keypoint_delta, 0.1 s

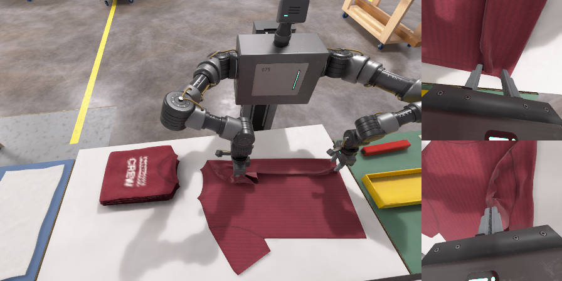R 95 856 479, 0 100 1, 0 -1 100, 3. L 576 907 547, 1 100 0, 0 0 100, 42. Base. Camera 956, -2 79 62, 100 3 0

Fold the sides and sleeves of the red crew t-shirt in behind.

R501500497499500507499500498 L500500500
